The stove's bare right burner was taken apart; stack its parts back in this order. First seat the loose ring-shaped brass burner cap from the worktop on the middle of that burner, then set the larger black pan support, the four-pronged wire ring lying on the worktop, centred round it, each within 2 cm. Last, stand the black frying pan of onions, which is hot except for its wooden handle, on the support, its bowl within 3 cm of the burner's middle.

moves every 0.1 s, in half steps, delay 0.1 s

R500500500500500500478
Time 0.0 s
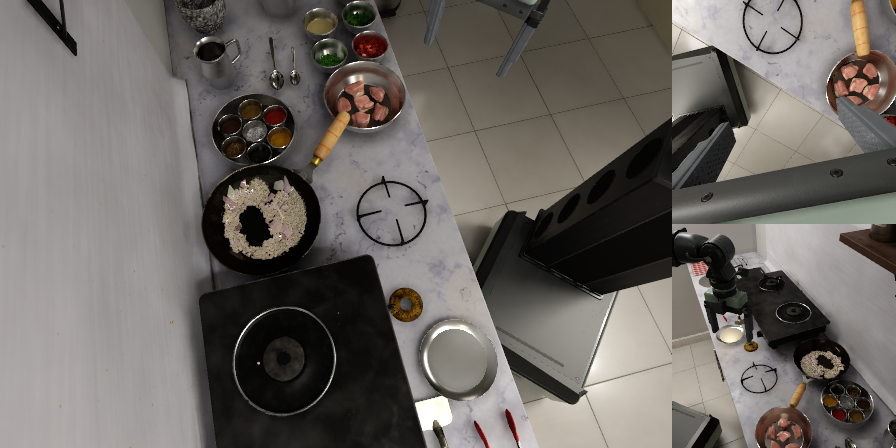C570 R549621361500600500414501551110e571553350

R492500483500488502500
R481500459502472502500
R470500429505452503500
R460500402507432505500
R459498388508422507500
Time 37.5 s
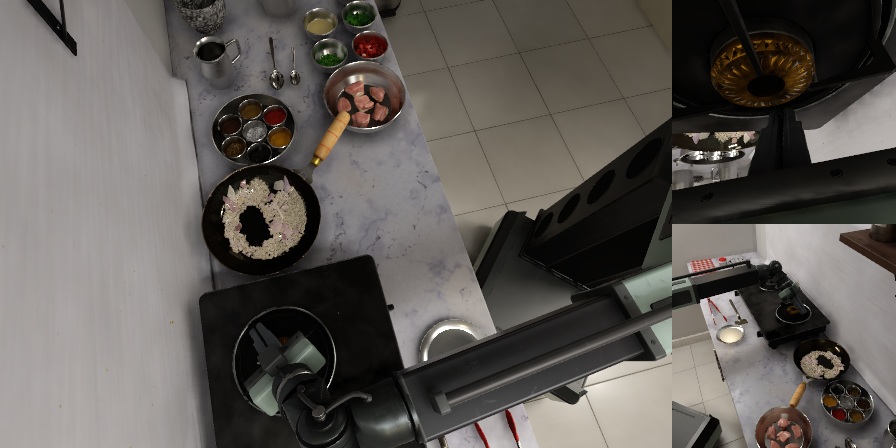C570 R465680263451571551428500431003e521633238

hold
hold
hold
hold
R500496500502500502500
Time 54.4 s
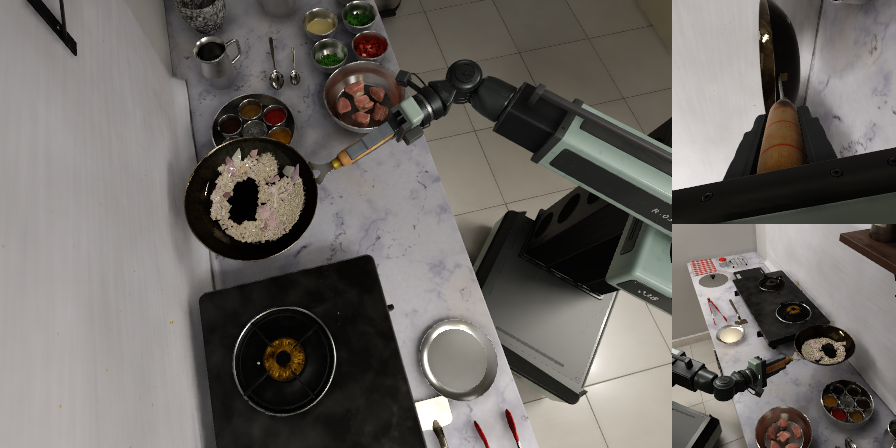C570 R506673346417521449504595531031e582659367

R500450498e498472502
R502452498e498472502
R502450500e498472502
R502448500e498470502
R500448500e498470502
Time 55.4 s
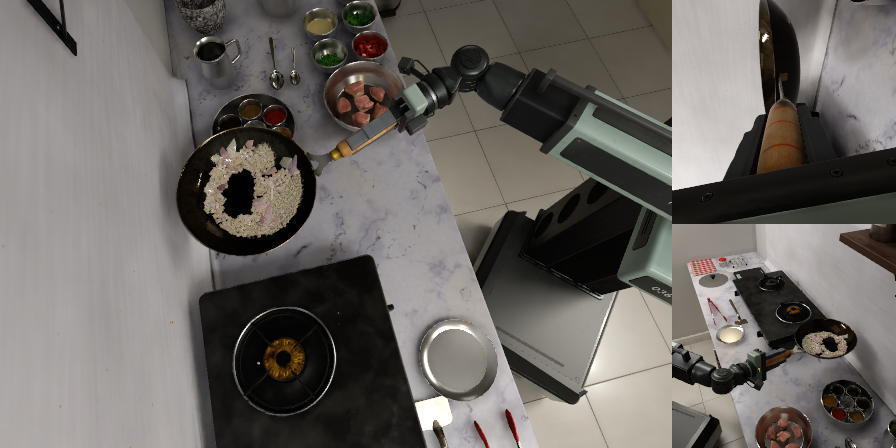C570 R505663346417521449504595531031e582650366

R500450500e498472502
R502452498e498472502
R502454498e500472502
R500452500e498474502
R500452500e498472502
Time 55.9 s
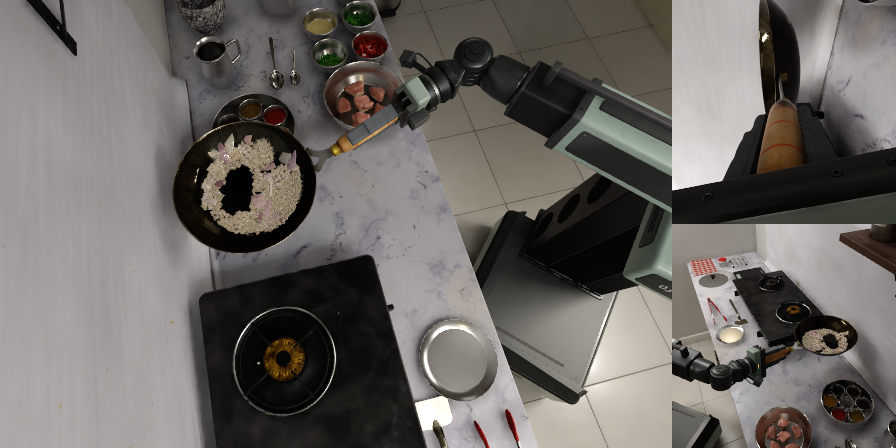C570 R506659346417521449504595531031e582645366

R502450500e500472502
R502452498e500472502
R500454498e498472502
R500460498e496468501
Re498474502
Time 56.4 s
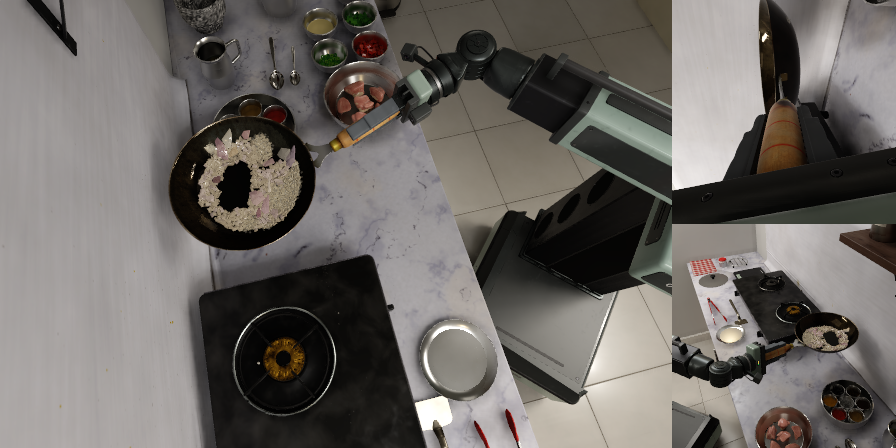C570 R505655346417521449504595531031e582641367

Re498476502
Re498476502
Re498476502
Re498476502
Re498476502
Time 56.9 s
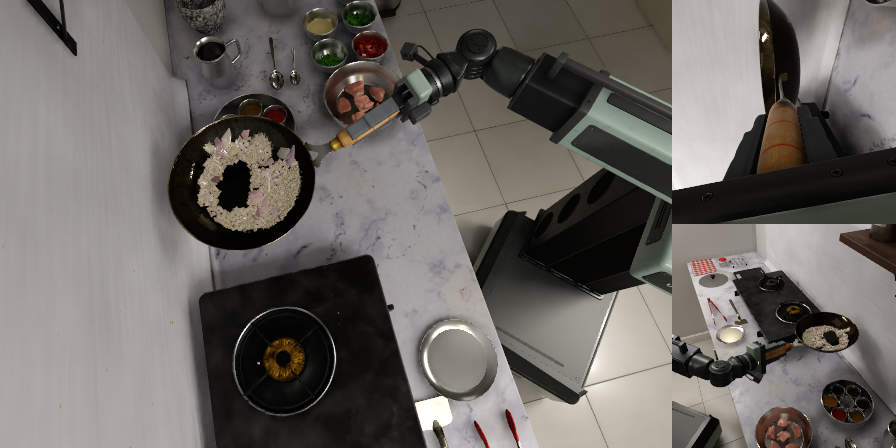C570 R505655346417521449504595531031e582641367

R502466498e498476500
R503466493493498514500e498474498
R503466487493496514500e497474497
R504468483491494514500e497476495
R503468477e498478490
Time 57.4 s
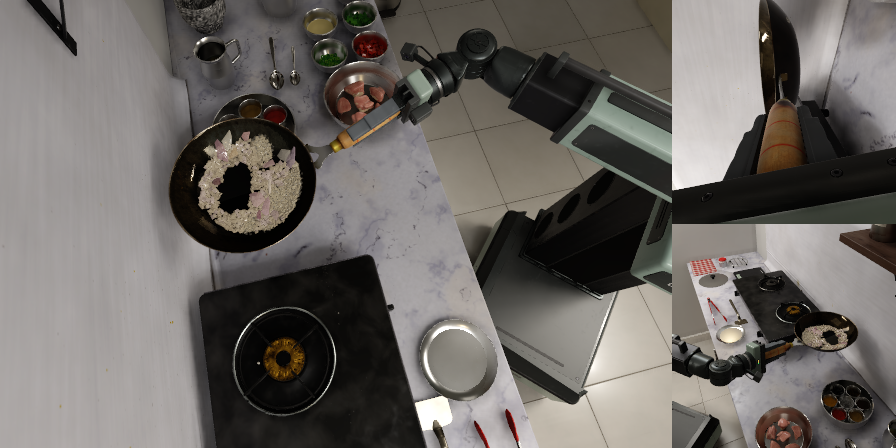C570 R506655345418521447505595531031e581640366

R505468468491494514500e498478482
R507468458491492514500e496476480
R509470447491488514500e493478477
R507468439491486514500e492478471
R508468431491484514500e488476466
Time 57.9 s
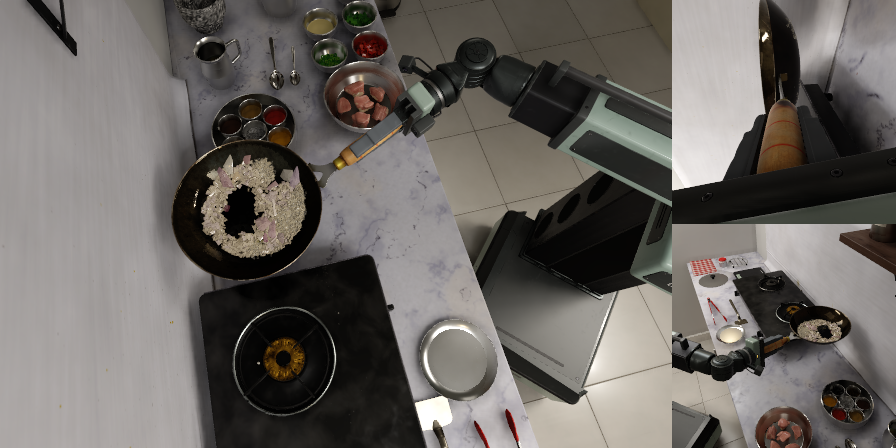C570 R507655335421521442503595530031e581641361

R508468423491484514500e487476460
R509468418491484514500e488476455
R510468416491482514500e486476456
R508468416491482514500e482478457
R505468421491484514500e482478457
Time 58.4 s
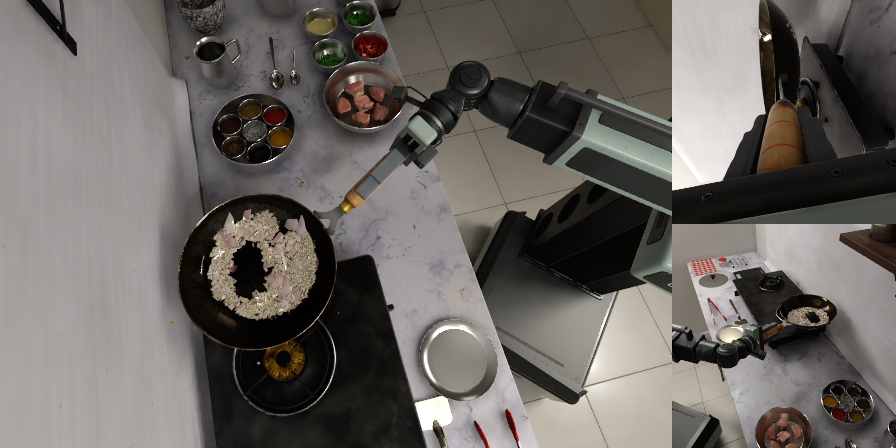C570 R509655314432521430499595530031e577640350

R505468427489486515500e483478459
R504468436488488513500e484478465
R503468446488490513500e485478470
R503468456488490513500e487476476
R503466469488492513500e488478484
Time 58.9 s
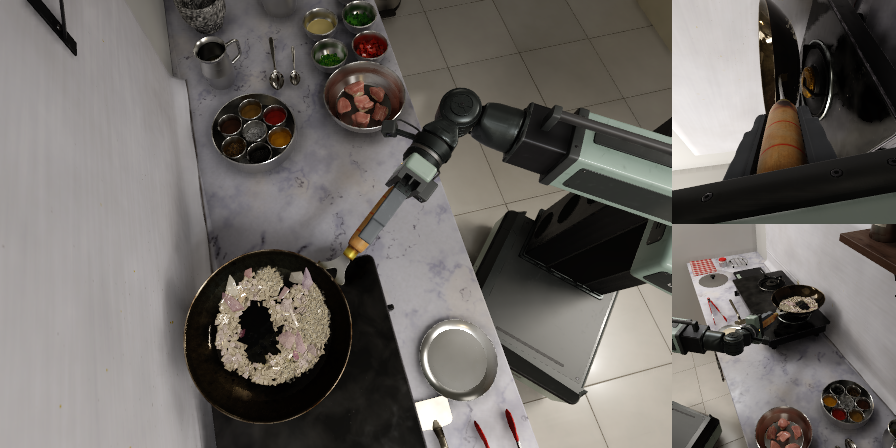C570 R511655295441521422494595530030e573640339

R503468475e493478487
R502468481488498511500e496478489
R501468487e495478495
Re494480501
R500468500486500511500e497480503
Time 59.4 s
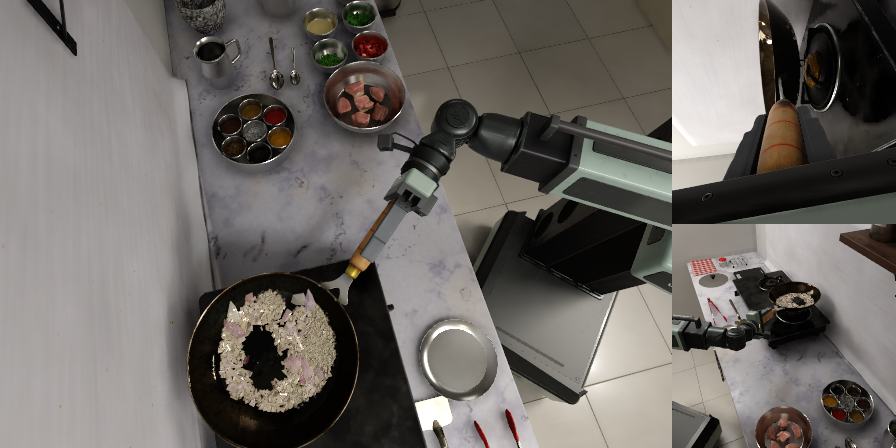C570 R511655289445522419493595531030e572640335

Re498482502
R502468500486500509500e497480503
Re497480503
Re497480503
R500468500486498511500e497478503
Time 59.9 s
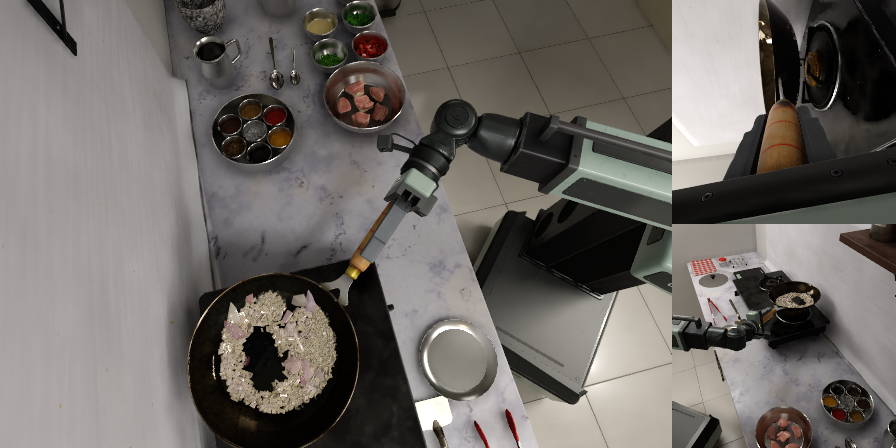C570 R511655289445521419494595529030e571640335

Re497480503
R500468500486500511500e500480500
Re503478497
Re502478498
R502474500
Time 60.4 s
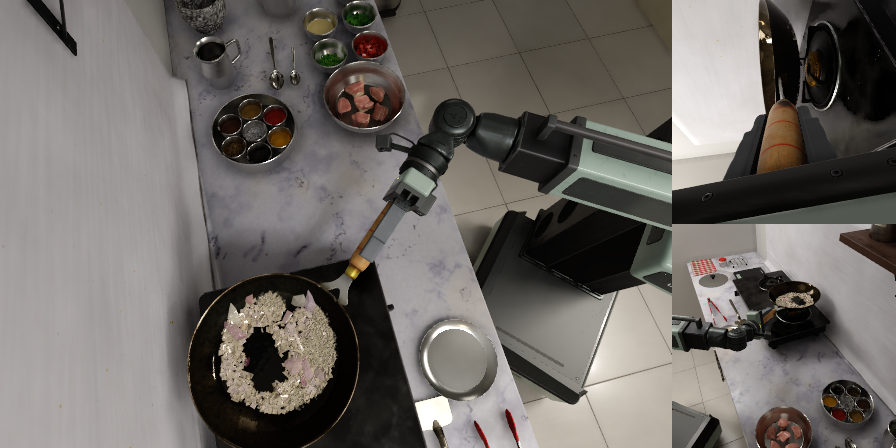C570 R511655289445521419494595529030e571640336

Re500484500
Re500476498
Re500466498
R502464498e500468498
Re500468498
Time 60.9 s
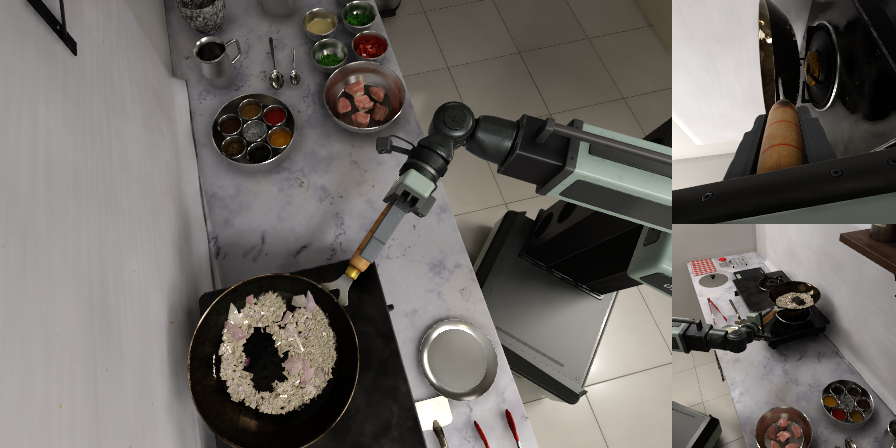C570 R511656289445520419493596528030e571643336

Re500468498
Re500468498
Re500468498
Re500468498
Re500468498
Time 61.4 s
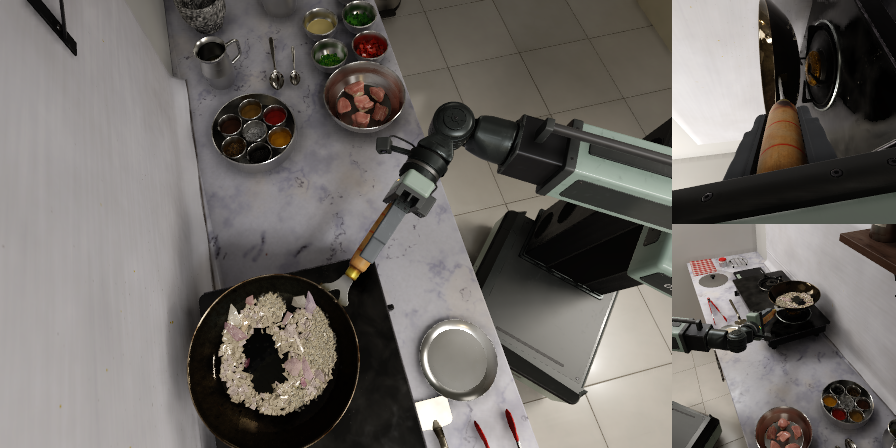C570 R511656289445520419493596528030e571643336

Re500468498
Re500468498
Re500468498
Re500468498
Re500468498
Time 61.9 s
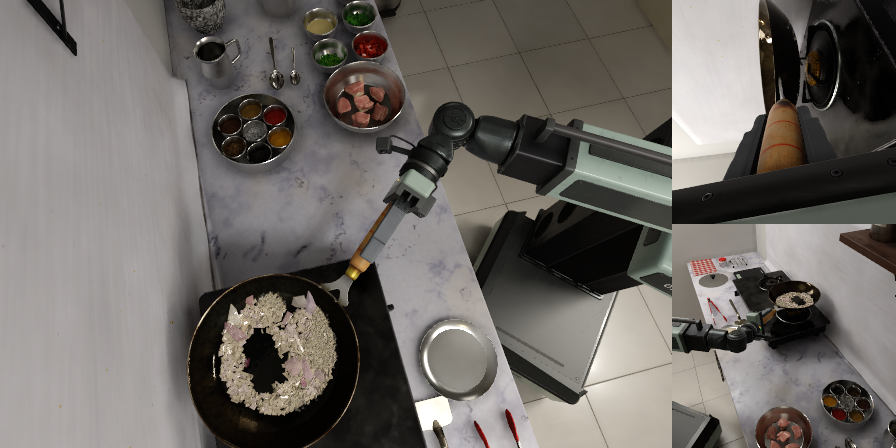C570 R511656289445520419493596528030e571643336

Re500468498
Re500468498
R502496502
Re500500500
R500484500e500490500
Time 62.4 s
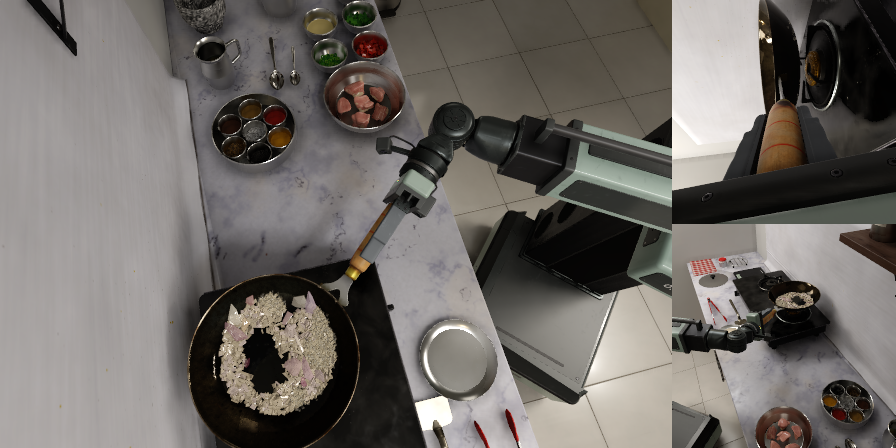C570 R511657289445520419493596528030e571644336

Re500478498
Re500478500
Re500478500
Re500478500
Re500478500
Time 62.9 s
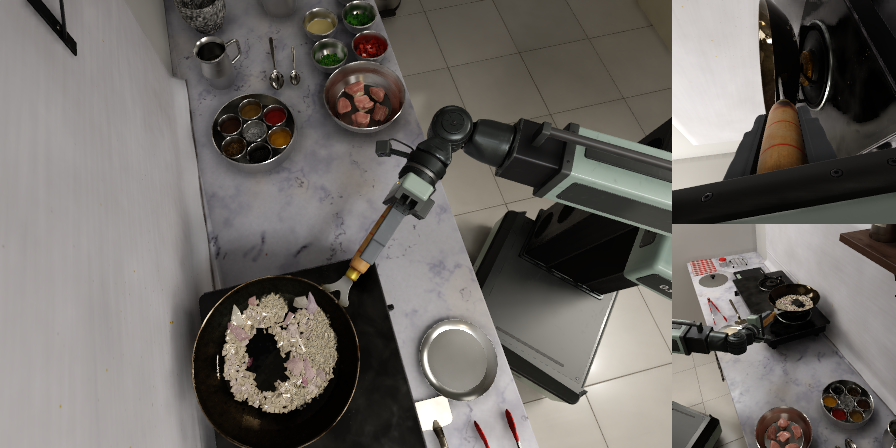C570 R511659289445521419494596529030e571645336

Re500478500
Re500478500
Re500478500
Re500478500
Re500478500
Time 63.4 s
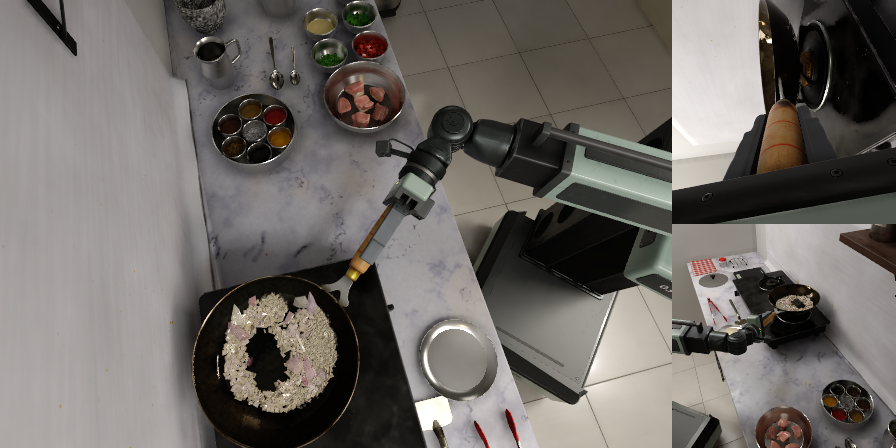C570 R511659289445521419494596529030e571645336

Re500478500
Re500478500
Re500478500
Re500478500
Re500478500
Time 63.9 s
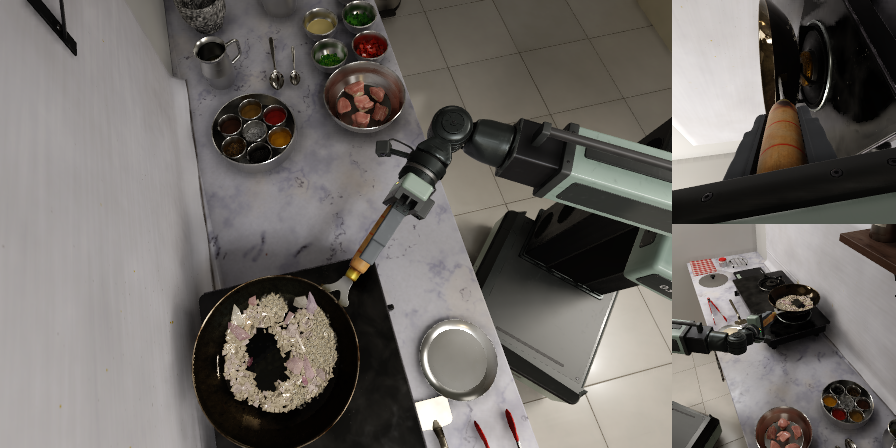C570 R511659289445521419494596529030e571645336

Re500478500
Re500478500
Re500478500
Re500478500
Re500478500
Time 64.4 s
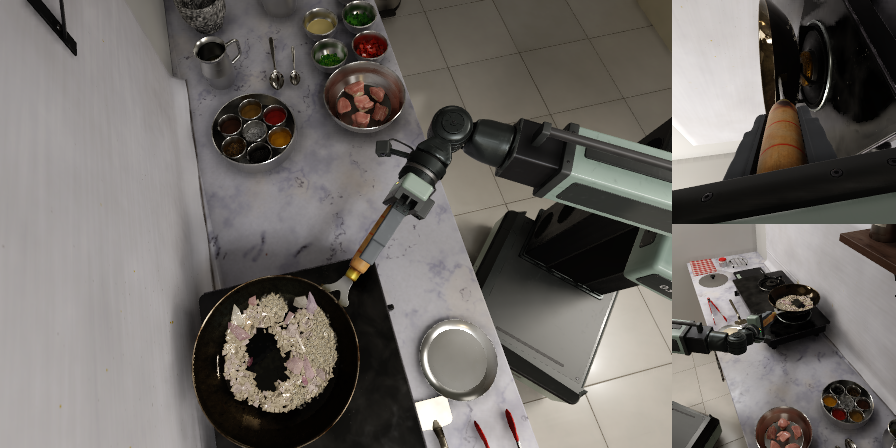C570 R511659289445521419494596529030e571645336

Re500478500
Re500478500
Re500478500
Re500478500
Re500478500
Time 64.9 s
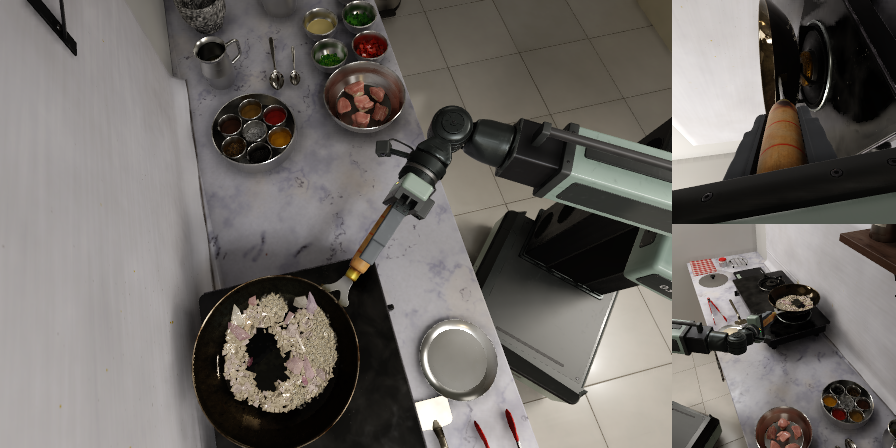C570 R511659289445521419494596529030e571645336

Re500478500
Re500478500
Re500478500
Re500478500
Re500478500
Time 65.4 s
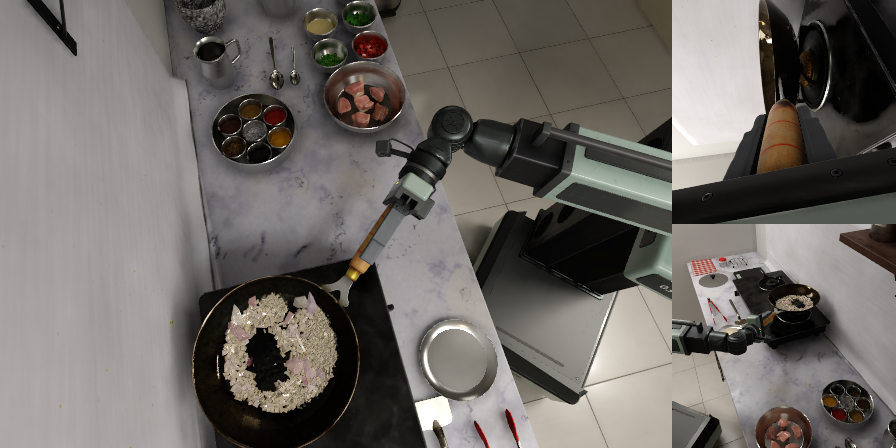C570 R511659289445521419494596529030e571645336

Re500478500
Re500478500
Re500478500
Re500478500
Re500478500
